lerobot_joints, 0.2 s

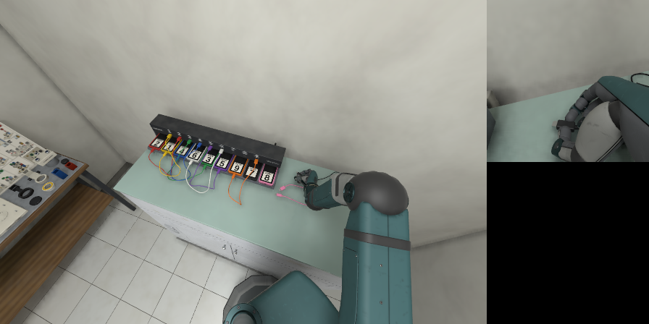R joints -49 61 103 -41 60, 455 506 -3, -6 72 -69, 100 9 0, 2, tips 18 34 106, 18 58 107, 6 43 71. Torso joints 863. Base. Head 60 55. Camera -25 235 784, 29 50 -82, 87 -50 0
{"j1.pos": -48.7, "j2.pos": 60.7, "j3.pos": 103.2, "j4.pos": -40.5, "j5.pos": 59.9, "grip.pos": 2, "thumb_x.pos": 18.3, "thumb_y.pos": 34.1, "thumb_z.pos": 105.9, "index_x.pos": 18.4, "index_y.pos": 58.2, "index_z.pos": 107.0, "middle_x.pos": 6.5, "middle_y.pos": 43.2, "middle_z.pos": 70.9, "t1.pos": 863.3, "forward.pos": 0.0, "left.pos": 0.0, "turn_left.pos": 0.0, "pan.pos": 59.9, "tilt.pos": 55.0}

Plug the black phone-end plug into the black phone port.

{"j1.pos": -48.8, "j2.pos": 60.9, "j3.pos": 103.2, "j4.pos": -40.5, "j5.pos": 60.0, "grip.pos": 0, "thumb_x.pos": 20.2, "thumb_y.pos": 53.9, "thumb_z.pos": 94.0, "index_x.pos": 22.4, "index_y.pos": 40.3, "index_z.pos": 95.1, "middle_x.pos": 6.5, "middle_y.pos": 43.2, "middle_z.pos": 67.9, "t1.pos": 863.0, "forward.pos": 0.0, "left.pos": 0.0, "turn_left.pos": 0.0, "pan.pos": 59.9, "tilt.pos": 55.0}
